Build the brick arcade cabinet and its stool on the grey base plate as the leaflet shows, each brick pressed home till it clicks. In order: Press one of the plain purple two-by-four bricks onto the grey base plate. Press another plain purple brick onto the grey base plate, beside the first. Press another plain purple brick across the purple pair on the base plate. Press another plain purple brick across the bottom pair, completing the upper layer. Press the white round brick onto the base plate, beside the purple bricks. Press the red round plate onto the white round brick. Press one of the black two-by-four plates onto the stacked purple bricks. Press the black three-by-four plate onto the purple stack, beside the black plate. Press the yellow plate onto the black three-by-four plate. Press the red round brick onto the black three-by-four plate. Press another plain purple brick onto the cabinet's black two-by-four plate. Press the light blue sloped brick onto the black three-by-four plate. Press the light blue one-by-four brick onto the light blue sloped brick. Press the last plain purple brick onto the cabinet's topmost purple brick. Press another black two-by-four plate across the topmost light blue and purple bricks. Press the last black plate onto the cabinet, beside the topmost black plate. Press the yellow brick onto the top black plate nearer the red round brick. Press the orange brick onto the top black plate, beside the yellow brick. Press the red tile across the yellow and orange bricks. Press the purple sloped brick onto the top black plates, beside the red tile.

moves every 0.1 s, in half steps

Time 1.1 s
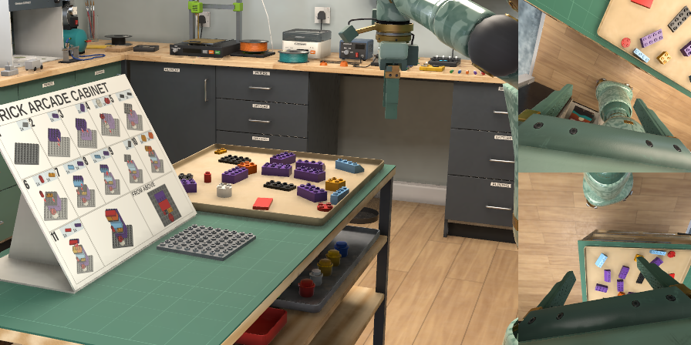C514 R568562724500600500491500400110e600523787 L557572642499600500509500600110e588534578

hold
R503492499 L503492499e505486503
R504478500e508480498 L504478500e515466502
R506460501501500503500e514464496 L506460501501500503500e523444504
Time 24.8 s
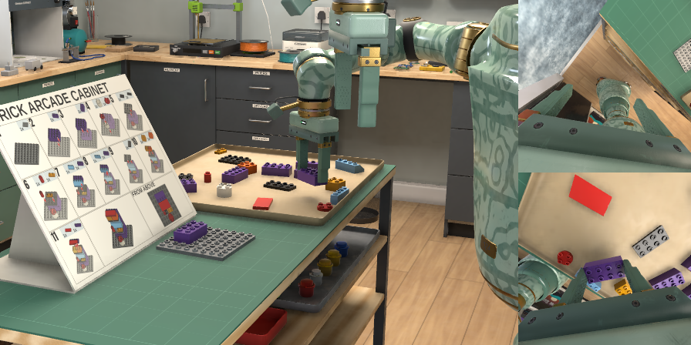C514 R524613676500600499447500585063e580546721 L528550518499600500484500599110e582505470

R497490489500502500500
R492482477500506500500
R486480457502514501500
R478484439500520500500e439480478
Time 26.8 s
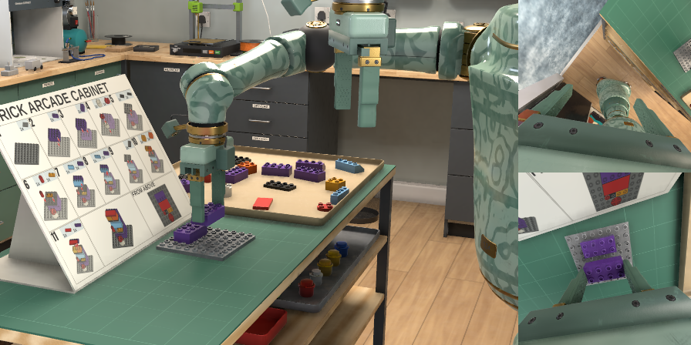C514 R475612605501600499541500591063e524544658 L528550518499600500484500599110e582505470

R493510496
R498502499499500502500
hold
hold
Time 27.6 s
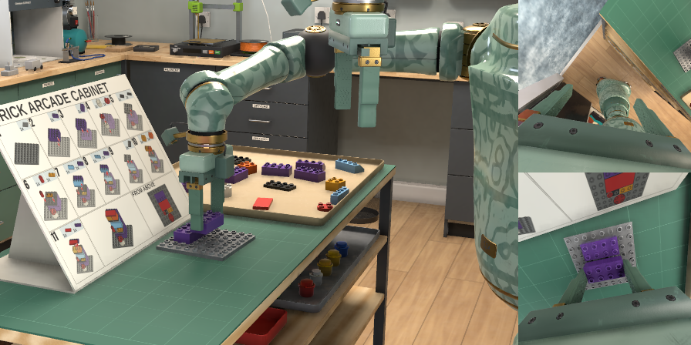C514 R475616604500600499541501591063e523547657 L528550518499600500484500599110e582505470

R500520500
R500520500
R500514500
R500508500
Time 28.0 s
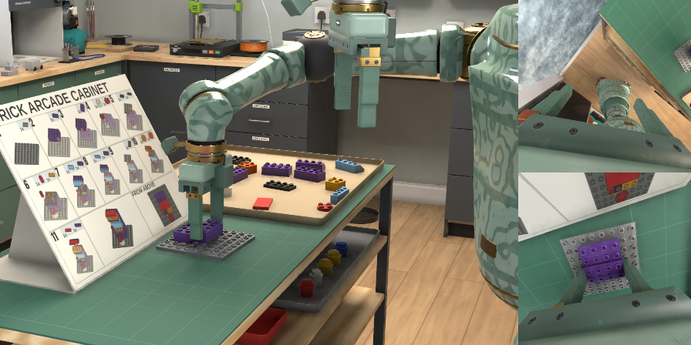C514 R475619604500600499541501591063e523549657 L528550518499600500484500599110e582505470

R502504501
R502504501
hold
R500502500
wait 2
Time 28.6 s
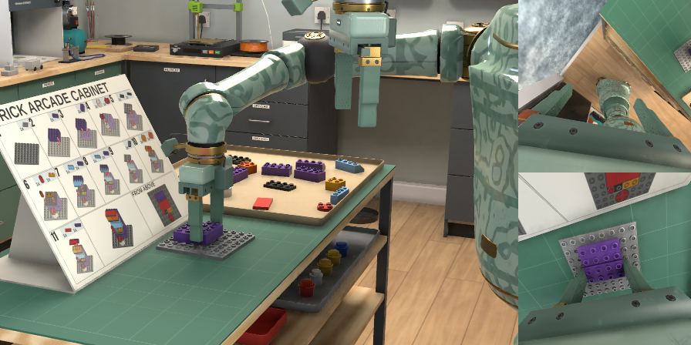C514 R475620604500600499541501591063e523549656 L529550518499600500484500599110e582505470

R502510501
R502520501
R502528501
R502534501
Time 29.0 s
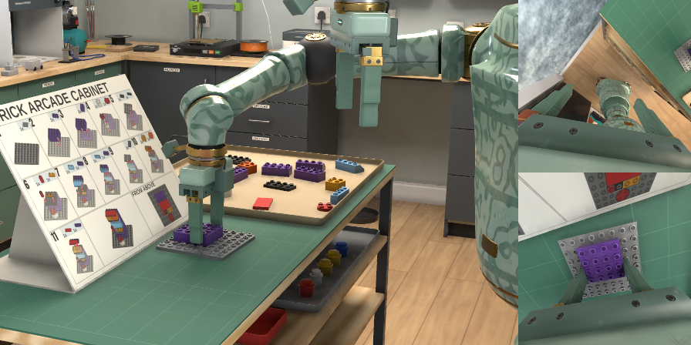C514 R475621604499600499541501591063e524550656 L529550518499600500484500599110e582505470

R502530501
R502528501
R502516501
R502504501
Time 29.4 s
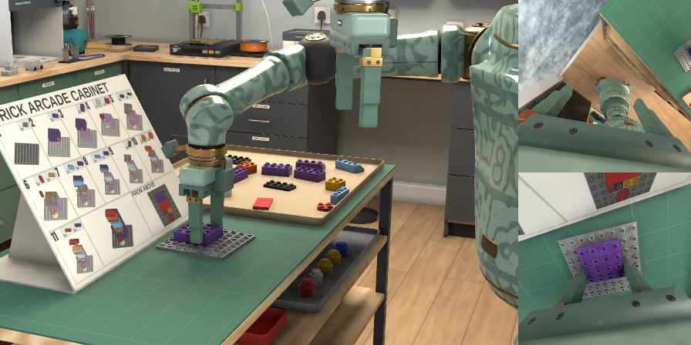C514 R475621604499600499541501591063e523550656 L529551518499600500484500599110e582505470

R502502501
hold
hold
hold
R502502501498500499510
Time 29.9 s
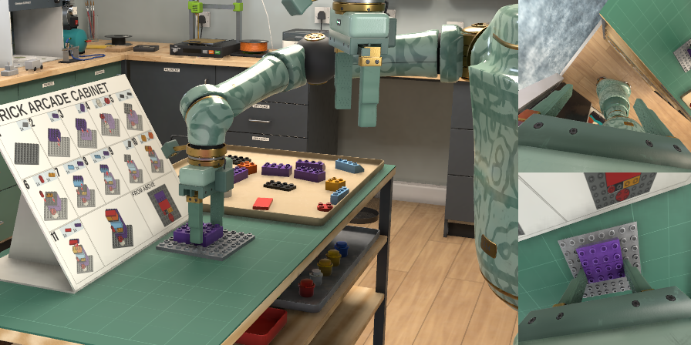C514 R475621604499600499541501591063e523550657 L529550518499600500484500599110e583505470

R502502501498500499508
R500496500
R501484498
R502472501
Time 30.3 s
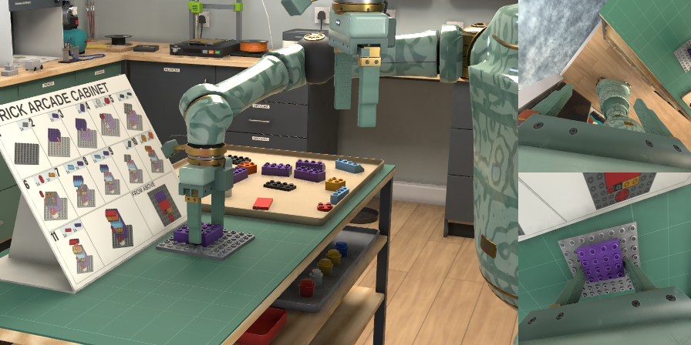C514 R475620604500600498541502591071e524550657 L528550518499600500484500599110e582505470

R508460514
R515456530
R530464556
R544480581501502498500
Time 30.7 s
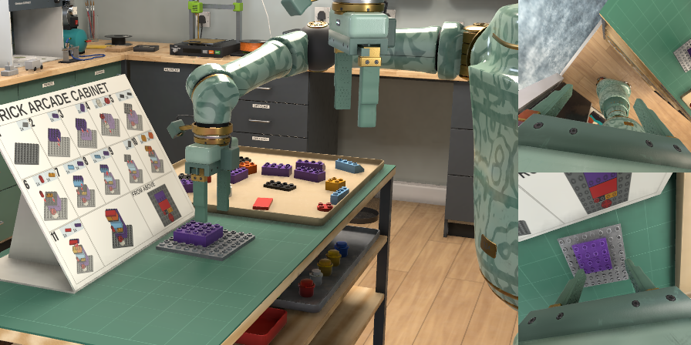C514 R478612611499600498541502591071e525544666 L528550518499600500484500599110e582505470

R550492593
R548496597
R543498598
R540500599501502498500
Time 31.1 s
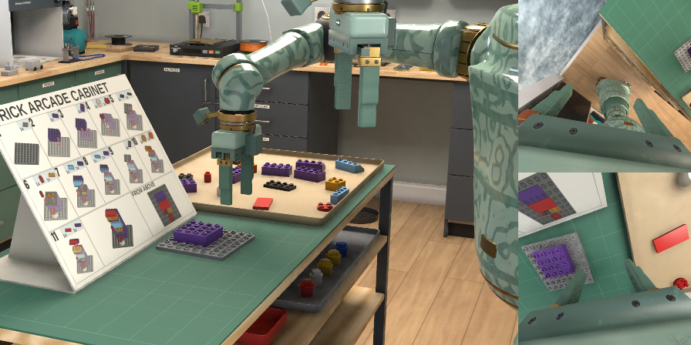C514 R488610631499600498542502591071e534542686 L528550518499600500484500599110e583505470

R535500603
R527500606
R520500606
R511500605503502499500
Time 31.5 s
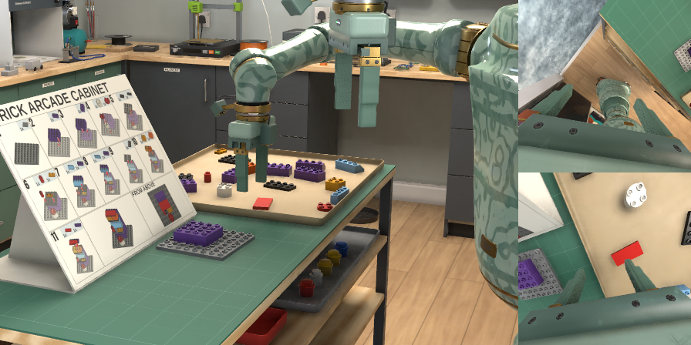C514 R494611653500600498543501590071e547542702 L529550518499600500484500599110e583505470

R502500605
R495500605501502498500
R489500607e532496525
R483498606e525494517
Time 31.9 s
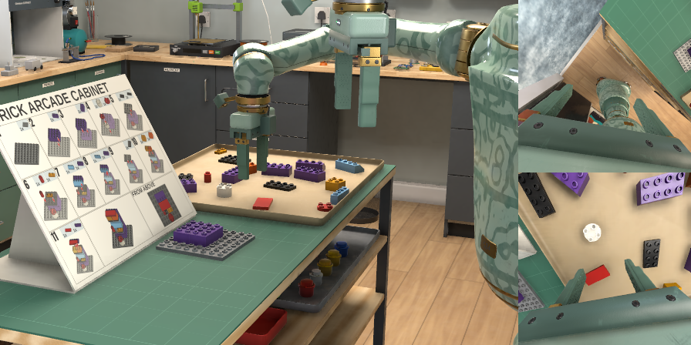C514 R493611676500600499544501590071e556542709 L529550518499600500484500599110e583506470

R476498602502502501500
R473498600
R472504592503502499500
R471504583
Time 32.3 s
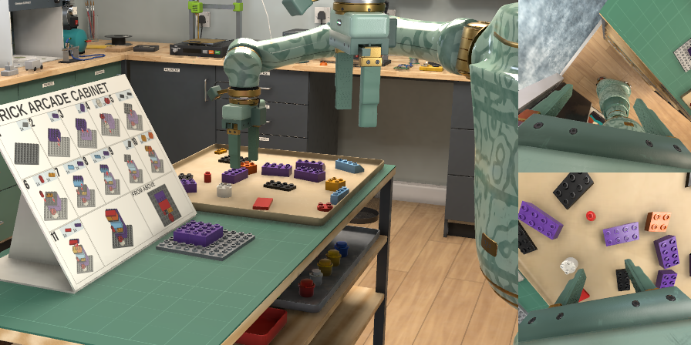C514 R488611697501600499545500589071e557543710 L529550518499600500484500599110e582505470

R475510567
R482512552
R488514532
R493514517
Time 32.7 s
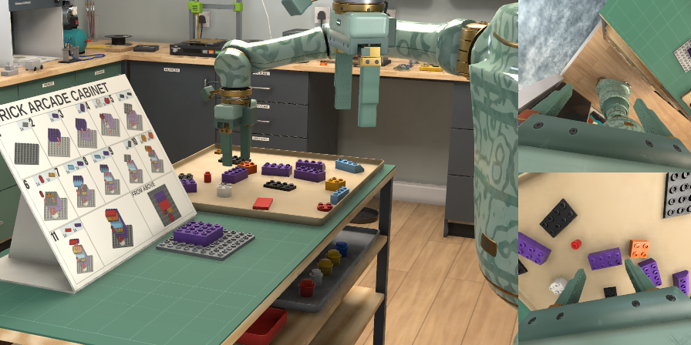C514 R484613709501600499545500589071e554544708 L529550518499600500484500599110e583505470

R497508505
R499502502
hold
hold
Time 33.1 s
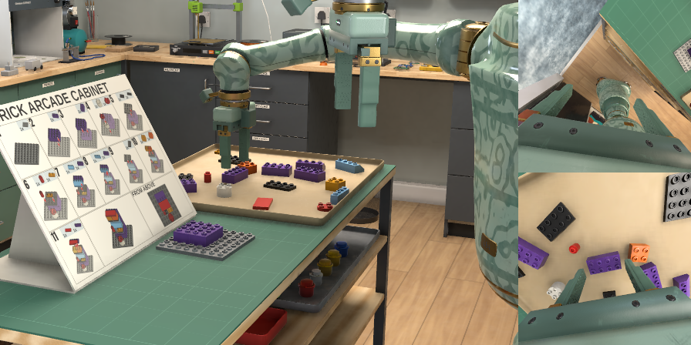C514 R483614709501600500545500589071e554545708 L529550518499600500484500599110e583505470

R501508498500502500500
R501516498
R500522500499502502500
R500524500
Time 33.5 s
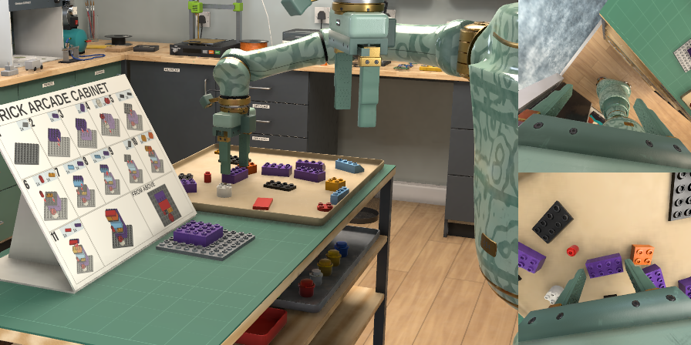C514 R483618709500600499546500589071e553546707 L528550518499600500484500599110e583505470

R503522499
R501516498
R500510500
R500504500
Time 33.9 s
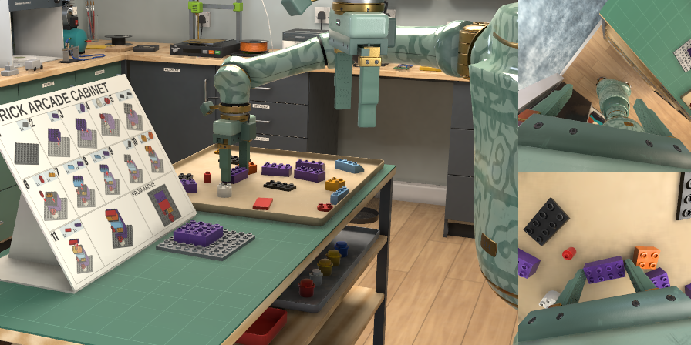C514 R483622709500600499546500589071e553547707 L528550518499600500484500599110e583505470

hold
R502500501500500500460
R502498501500500500460
R502498501500500500460
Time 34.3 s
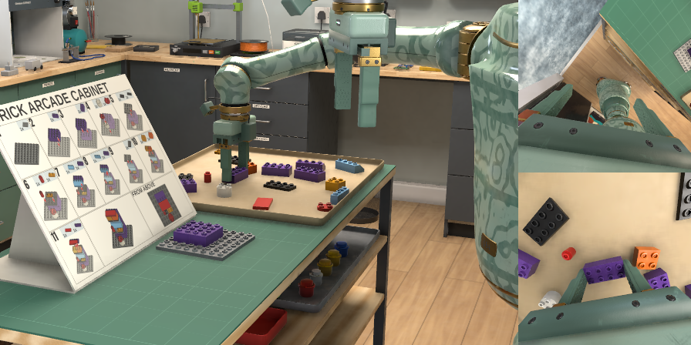C514 R483622709500600499546501589063e553548707 L528550518499600500484500599110e583505470

R500498500500500500490
R500498500500500500490
R501490498500500500490
R503478499
R502462501
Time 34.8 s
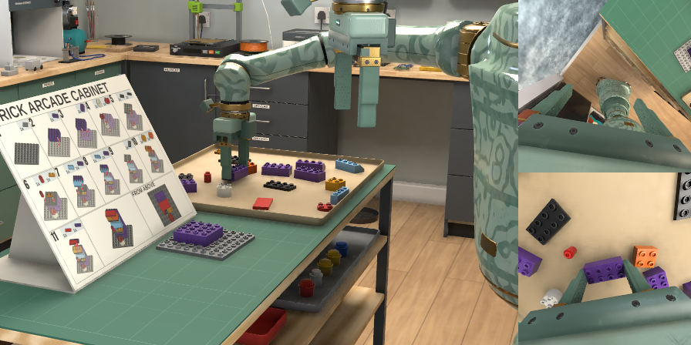C514 R483620709500600499546500589063e553547707 L528550518499600500484500599110e582505470

R500454500
R500468500
R502488501
R502498501
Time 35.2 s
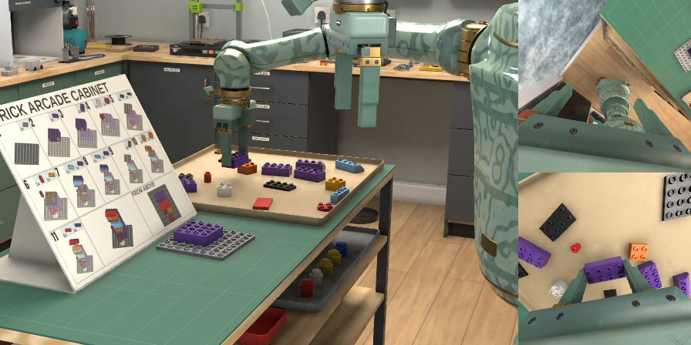C514 R483613709500600499546500589063e554544708 L528550518499600500484500599110e583505470

hold
R501498498
R503490490500502500500
R508484479500504500500
R514482464500512500500
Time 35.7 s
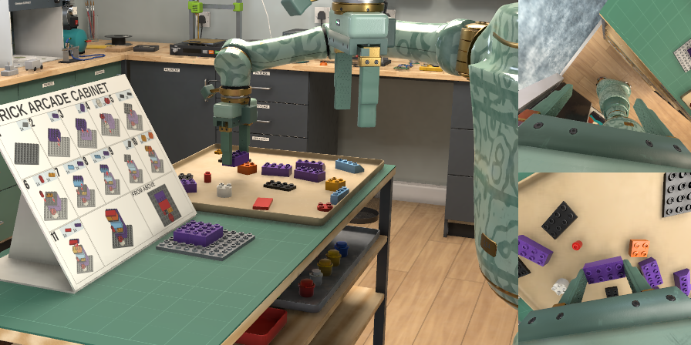C514 R484612707500600499548500588063e555544709 L528550518499600500484500599110e582505470

R519484446500520500500
R524488431500528500500
R526494415498534499500
R527498409498536499500e500492500
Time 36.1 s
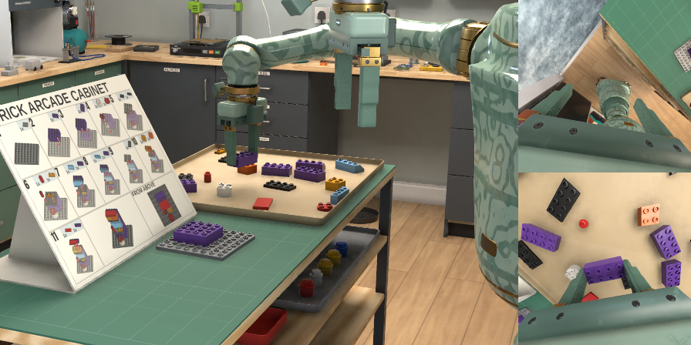C514 R488609693500600500564500577063e558543711 L529550518499600500484500599110e582505470

R524500410498536499500
R521498408498536499500
R517500406498538499500
R512500408500536500500
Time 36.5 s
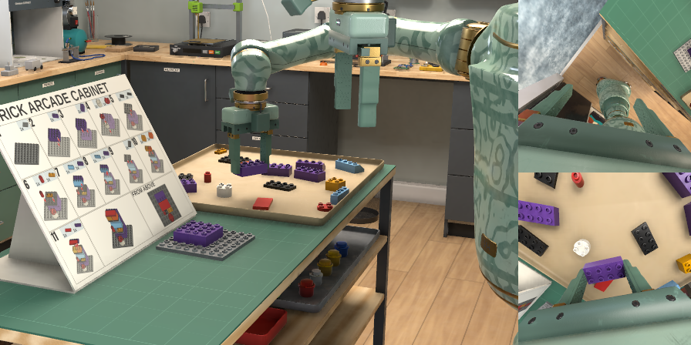C514 R492609674500600499582500557063e555542709 L529550518499600500484500599110e582505470

R506498406500536500500
R500498408498536499500
R493500408498536499500
R486500409500536500500
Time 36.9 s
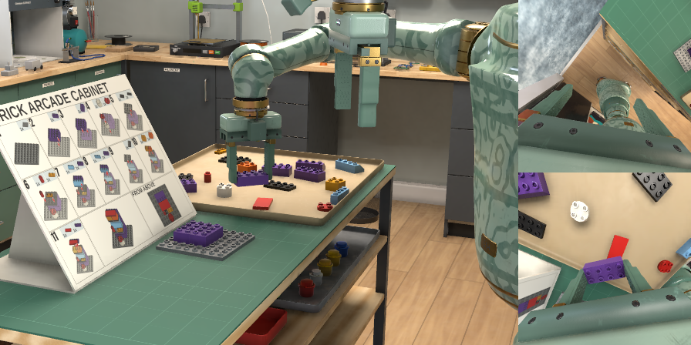C514 R492609654500600499594500533063e546543701 L529550518499600500484500599110e582505470

R481498408500538500500e448498442
R476498410500538500500
R469498413500536500500
R467500414499536502500
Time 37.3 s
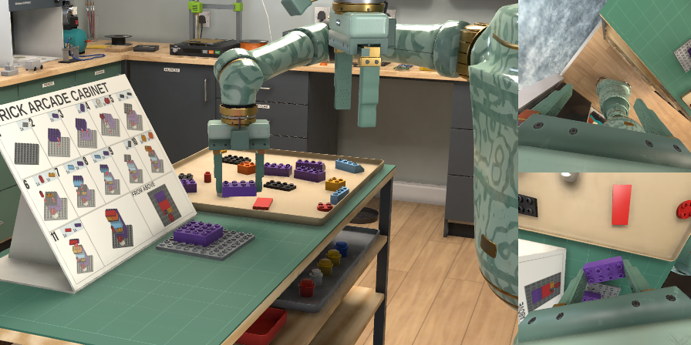C514 R487609634501600500600499506063e535543687 L528550518499600500484500599110e583505470

R463500416499536502500
R458498416499536502500
R456500419499534502500
R459502428499532502500
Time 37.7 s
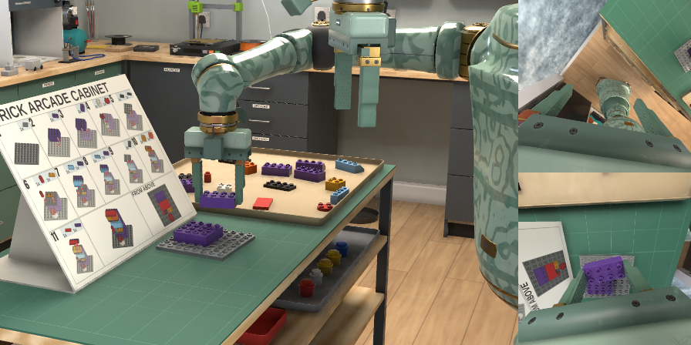C514 R478609617501600499598499479063e527546670 L528550518499600500484500599110e582505470

R461504436499530502500
R468508447501524503500
R474512457502520501500
R481514473499512502500
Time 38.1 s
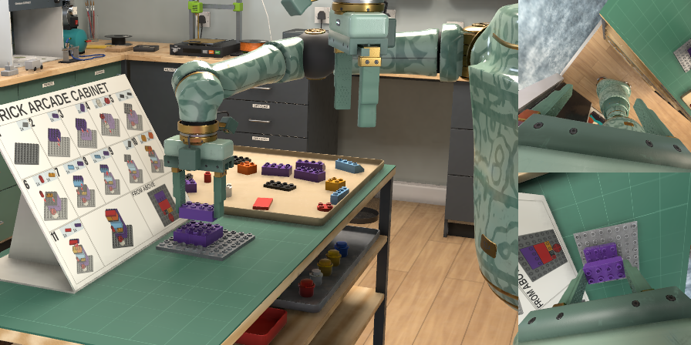C514 R471611604501600499592499461063e523548654 L528550518499600500484500599110e582505470

R489514487499506502500
R496508495
hold
hold
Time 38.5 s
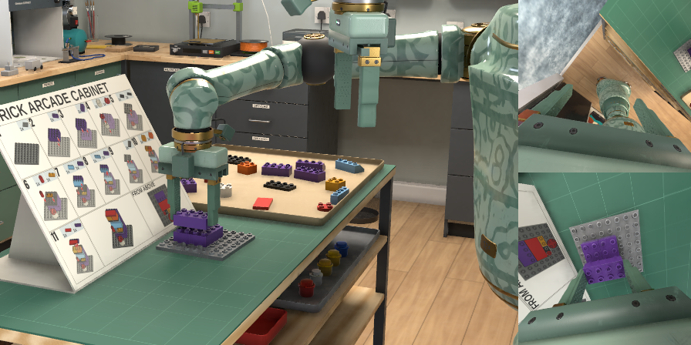C514 R470613602500600499591499458063e523549651 L528550518499600500484500599110e582505470

hold
hold
hold
R501498503
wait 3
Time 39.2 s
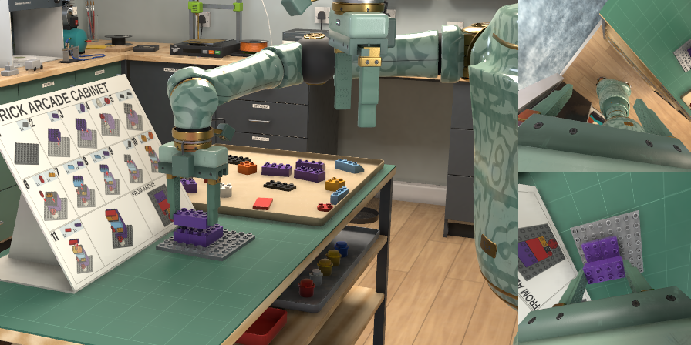C514 R470613603500600499591499459063e523549652 L528550518499600500484500599110e582505470

R503504499
R501508498502500501500
R500508500
R500506500
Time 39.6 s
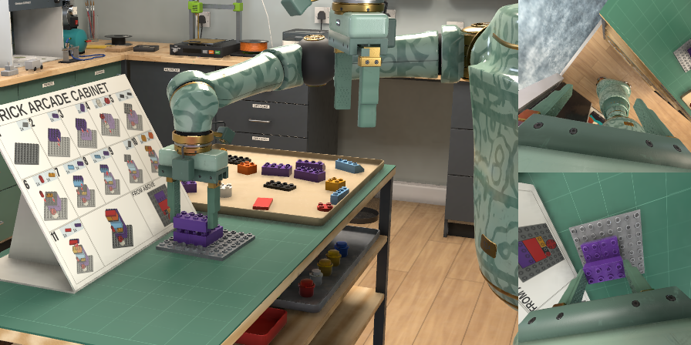C514 R470615603500600500591500459063e523550651 L528550518499600500484500599110e582505470

R502506501
R502506501
hold
hold
R502510501
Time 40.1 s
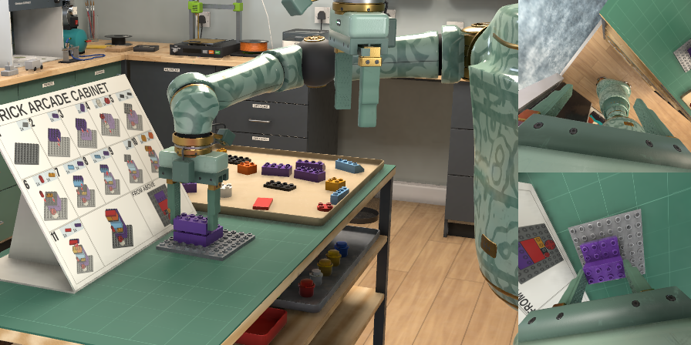C514 R470616603500600500591500458063e523551651 L529550518499600500484500599110e582505470

R502520501
R502528501
R502534501
R502530501
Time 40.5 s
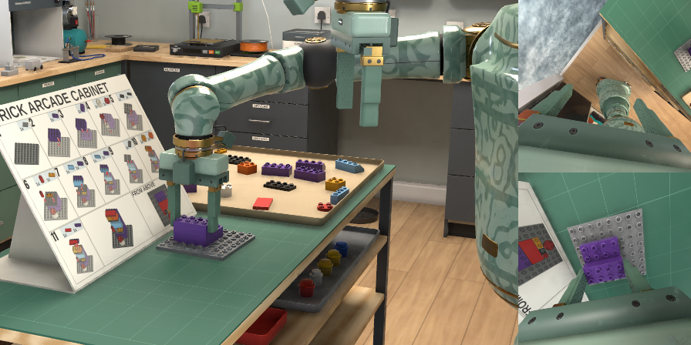C514 R470616603499600499591500458063e523551651 L529550518499600500484500599110e582505470

R502528501
R502516501
R502504501
R502502501
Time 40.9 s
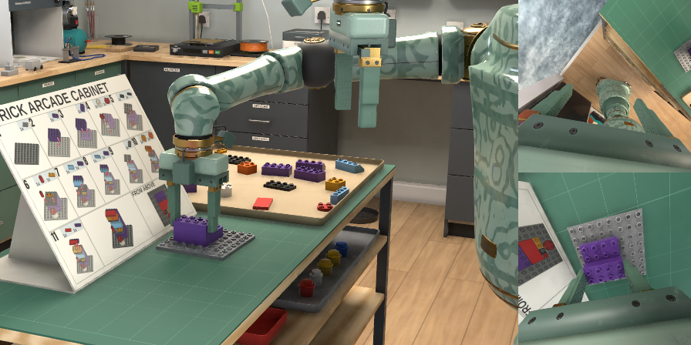C514 R470616603499600499591500458063e523551651 L528551518499600500484500599110e582505470

hold
hold
hold
R502502501502500501510
R502502501502500501508
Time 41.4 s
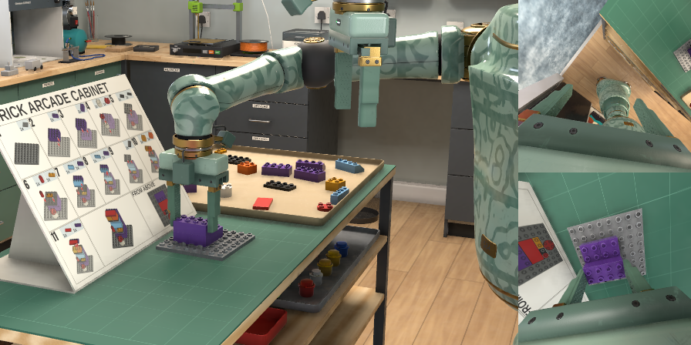C514 R470616603499600499591500458063e523551651 L529550518499600500484500599110e583505470

hold
hold
R502496501
R502484501
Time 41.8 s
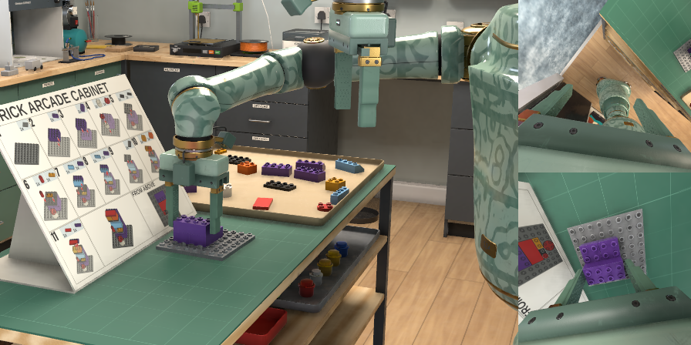C514 R470617603499600500591501458071e523551651 L528550518499600500484500599110e582505470

R503470502
R509458512
R519454527
R537464556499498497500
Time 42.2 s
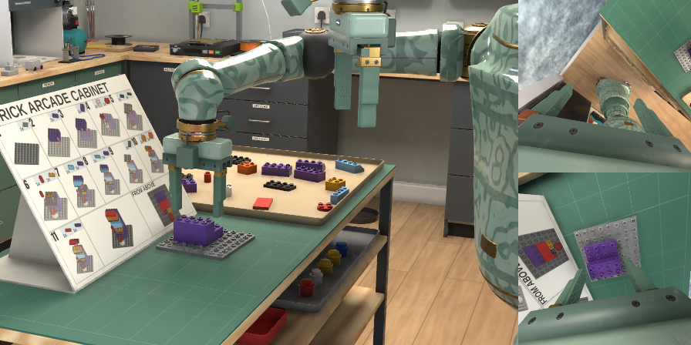C514 R472609605499600500591501459071e523546656 L528550518499600500484500599110e582505470

R553478581499496497497
R561492595501496498500
R561498598501496498500
R560500599499494497500
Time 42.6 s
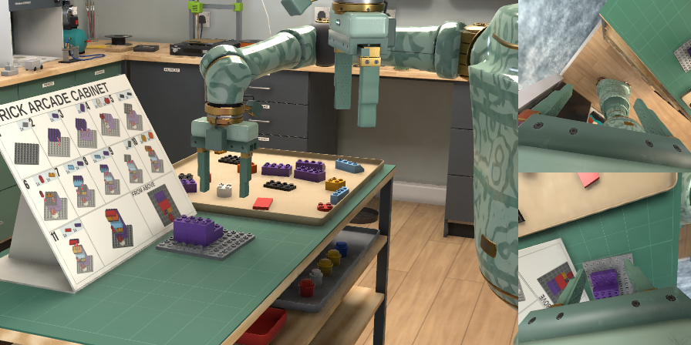C514 R483606624499600500592501461068e530544679 L528550518499600500484500599110e582505470

R558502600499494497500
R555504601501496498500
R552504602501496498500
R547504603501496498500
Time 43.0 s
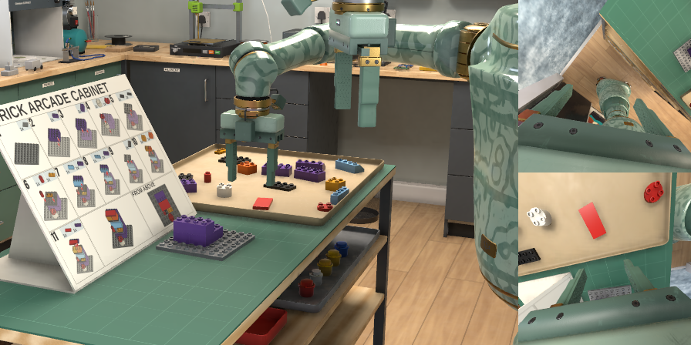C514 R495607645499600500594501465068e543544699 L528550518499600500484500599110e583505470

R542506607501496498500
R537506609501494498500
R532506609501494498500
R526504607501496498500
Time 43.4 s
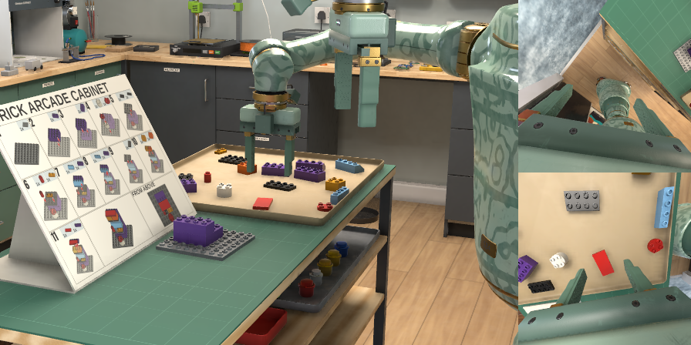C514 R503608668499600500595501468068e560545712 L529550518499600500484500599110e583505470

R520504609501496498500
R515504610501496498500
R511506613501496498500
R508506611500496500500
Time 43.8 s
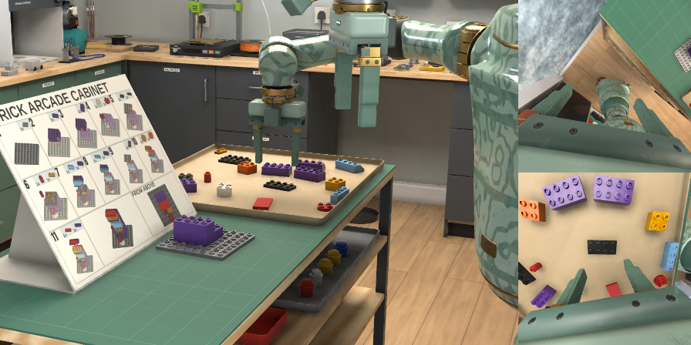C514 R506609691500600499596500471068e573546718 L529550518499600500484500599110e583505470

R504506609502496501500
R501506602502496501500
R498508591503496499500
R497512574502496501500
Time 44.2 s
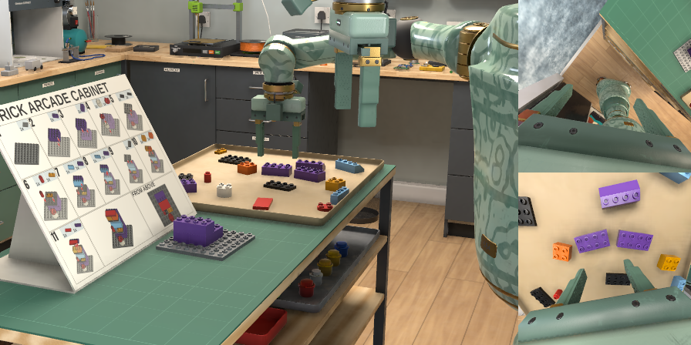C514 R507611713500600499597499474068e578546720 L529550518499600500484500599110e583505470

R497514558
R500516537
R501514519
R500510507
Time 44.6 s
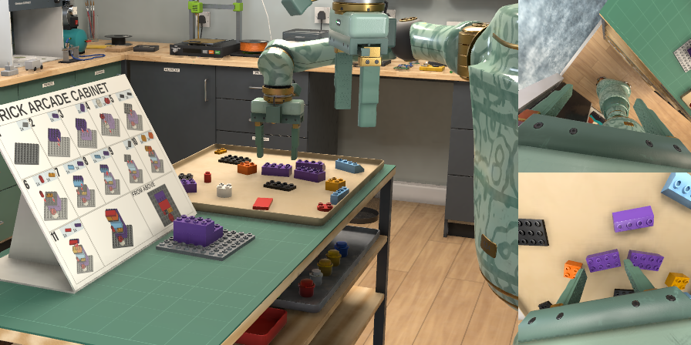C514 R506614722500600500597500475068e578546720 L529550518499600500484500599110e583505470

hold
R500500500
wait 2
R502506501498500499500
R502514504
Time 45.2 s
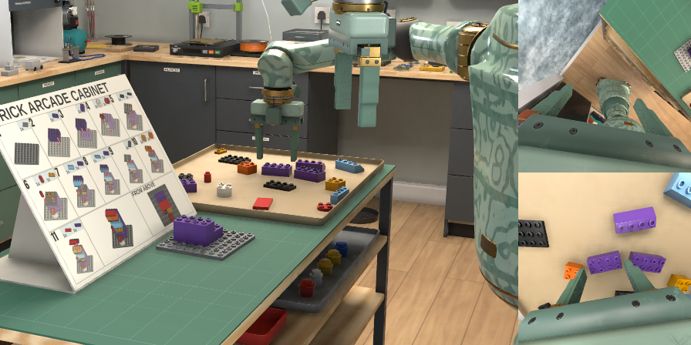C514 R506615722500600500597500475068e577547720 L529550518499600500484500599110e582505470

R501522503
R500526500499500502500
R501524498
R503516499
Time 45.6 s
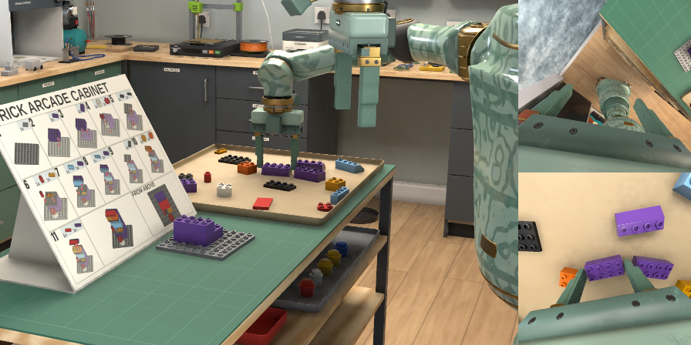C514 R506620723500600499597500475068e577547720 L528550518499600500484500599110e582505470

R501510498
R500504500
hold
hold
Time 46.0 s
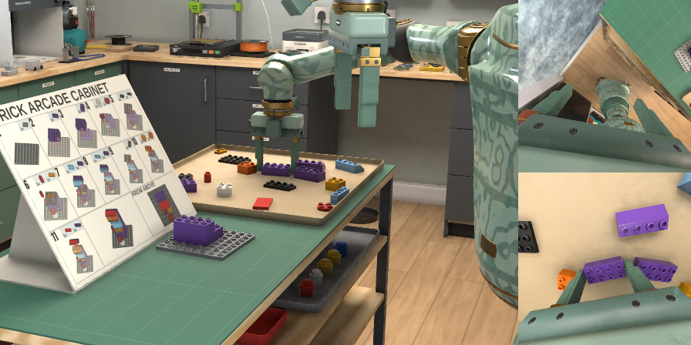C514 R506622723500600499597500475068e576548720 L528550518499600500484500599110e582505470

R502498501500500500460
R500500500500500500460
R500500500500500500460
R501500498500500500490
R501498498500500500490
